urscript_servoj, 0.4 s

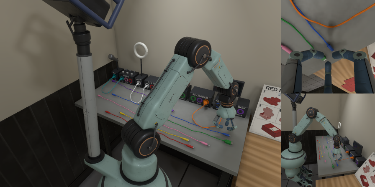R joints 27 28 103 -7 37 44, 424 -268 62, 0 -16 -99, 42 -90 15, 24, tips 0 -20 133, 17 10 133, -17 10 133. Torso joints 269. Base. Camera -437 -279 786, 70 46 -54, 52 -85 -4
servoj([0.4775, 0.4947, 1.8021, -0.1256, 0.6439, 0.7647])
rq_move(211)
set_thumb([0.000, -0.020, 0.133])
set_index([0.017, 0.010, 0.133])
set_middle([-0.017, 0.010, 0.133])
set_torso([0.269])
set_base([0.000, 0.000, 0.0000])

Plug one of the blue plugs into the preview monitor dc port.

servoj([0.4661, 0.5801, 1.8085, -0.1470, 0.5611, 0.7994])
rq_move(208)
set_thumb([0.000, -0.021, 0.133])
set_index([0.019, 0.011, 0.133])
set_middle([-0.018, 0.011, 0.133])
set_base([0.000, 0.000, -0.0002])
